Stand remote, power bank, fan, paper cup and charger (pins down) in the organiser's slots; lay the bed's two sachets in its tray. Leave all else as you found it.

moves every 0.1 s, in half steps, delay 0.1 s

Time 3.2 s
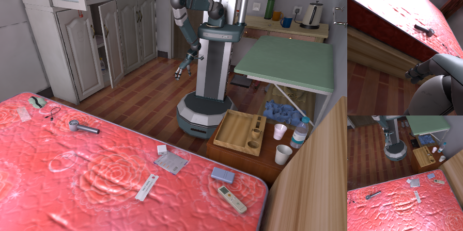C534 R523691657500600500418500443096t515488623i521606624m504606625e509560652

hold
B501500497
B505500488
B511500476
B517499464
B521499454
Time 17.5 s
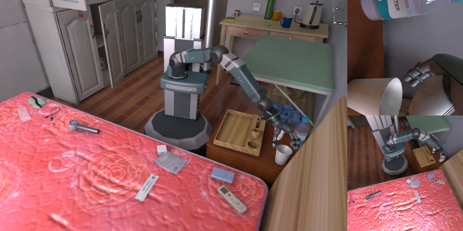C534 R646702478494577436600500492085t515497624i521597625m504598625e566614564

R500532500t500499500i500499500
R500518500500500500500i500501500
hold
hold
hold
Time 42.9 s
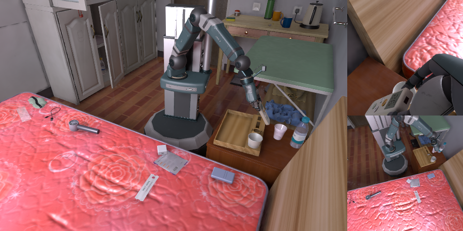C534 R615661514558579520475541413024t516520624i515572625m506545563e537570590

R538530595515490509500
R535532595516490510500
R532534595514490512500
R526538587513490513500
R519542575510490510500
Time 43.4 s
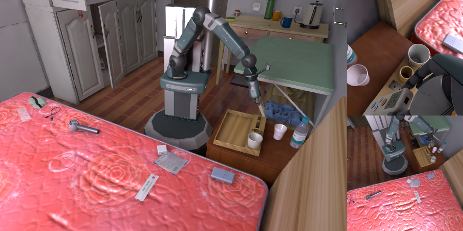C534 R624669540548580537478551417024t516520624i515572625m506545563e542570595

R511548550507494505500
R505546522502498503500
R502528506
R501508502
hold
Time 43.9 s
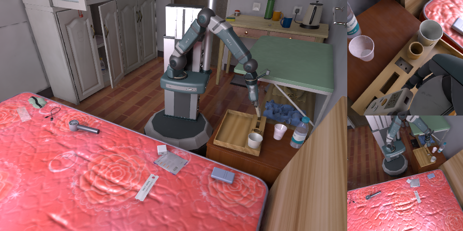C534 R626680551542580543479554419024t516520624i515572625m506545563e548573595

hold
R501506502498496497500
R502512503495494494500t499513498i502486497
R502514503496496495500
R501510502
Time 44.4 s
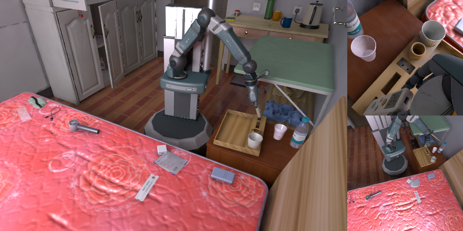C534 R627682552543580542482553417024t515520624i515572625m506545563e548573595

R500508500
R500506500
R496504501
R492502503t502513497
R494502502
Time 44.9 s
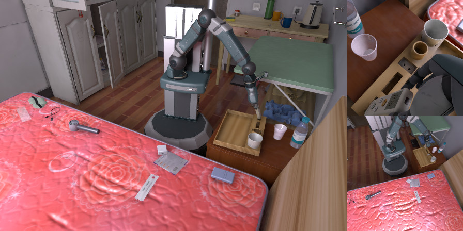C534 R627684552543580542483553417024t514520624i515572625m506545563e548573595

R498504501
R500506500
R504504499
R512502493505500506500
R520500487510498515500
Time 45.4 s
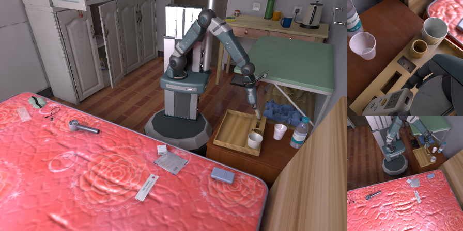C534 R626685552543580542483553417024t515520624i515572625m506545563e549574595

R525502483512498518500
R526502484513500520500
R526504484513500520500
R526506484513500520500
R523506487511500517500
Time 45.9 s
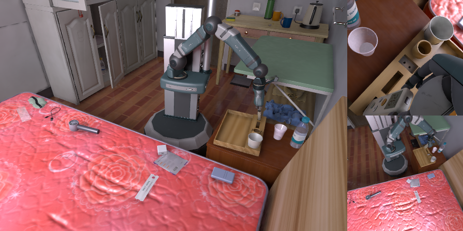C534 R632686548529581551474558423024t515520624i515572625m506545563e558582588

R515504490509500511500
R506504495
R502504499
R500502500
hold
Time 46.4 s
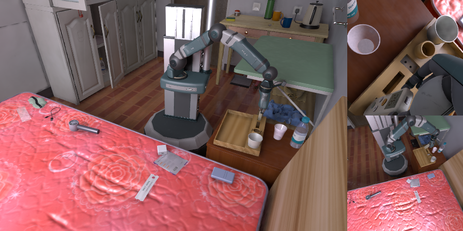C534 R636688546522580557469560427024t515520624i515572625m506545563e564589584

hold
R500500500500500500500t501506499i501493499
Rt499500500i500499500
Rt500498500i500502500
Rt500496500i500504500
Rt500495500i500506500m500499503
R500498500i500506500m500499506
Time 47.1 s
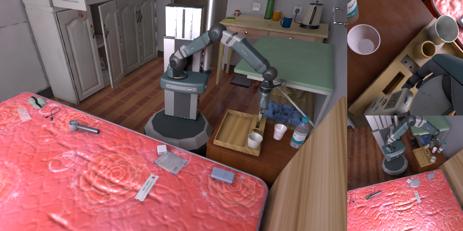C534 R636688546522580557469560427028t515517624i515575625m506545563e564590584

R501498502t500498500i500503500
R500496503m500500506
R499494506500498500500m500500506
R500492510
R502486516500498500500m500500503
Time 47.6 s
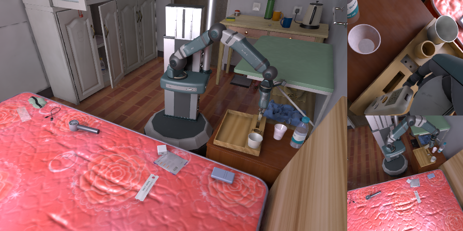C534 R636687547521580557469560427033t515514624i515580625m506543571e564589585

R505480519500496500500
R508480519500496500500
R507482518500496500500
R507486518500496500500
R507492518500496500500
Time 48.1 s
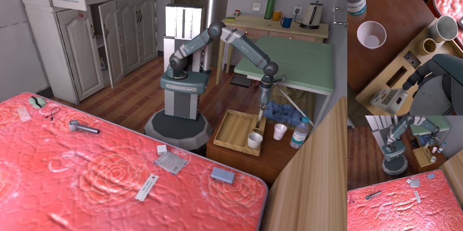C534 R637682552520580557472560426033t515514624i515580625m506543574e563587588

R507498518500496500500
R507500515
R506502513500498500500
R503502510
R499488498
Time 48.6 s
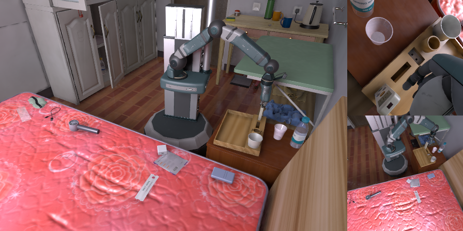C534 R639682556518580558474560425033t515514624i515580625m506543574e563586590

R493472488500502500500
R480456478500506500500
R466446473500508500500
R460452478500508500500
R460468488501506502500
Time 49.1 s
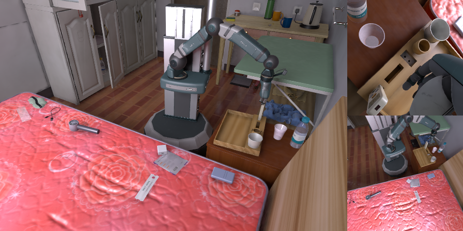C534 R635673552520580557471560426033t515514624i515580625m506543574e559582590

R475484494
hold
R500500500500500500500
hold
hold
